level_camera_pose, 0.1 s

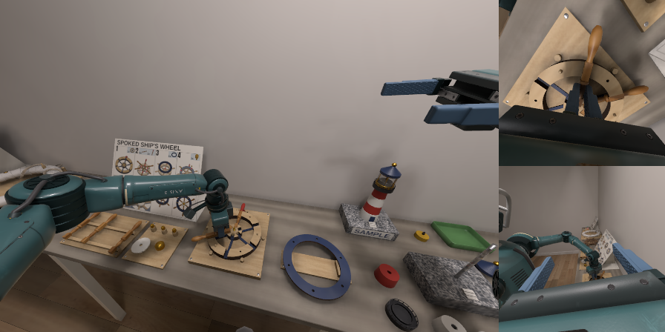R 238 40 260, -98 7 17, 16 -13 98, 110. L -98 485 378, -1 100 0, -30 -1 95, 10. Base. Camera 525, 0 51 86, 100 0 0
R559510315402507517516487598110 L475621345499600500470499595010 B500500500

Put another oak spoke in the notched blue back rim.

L475623345499600500470499595000
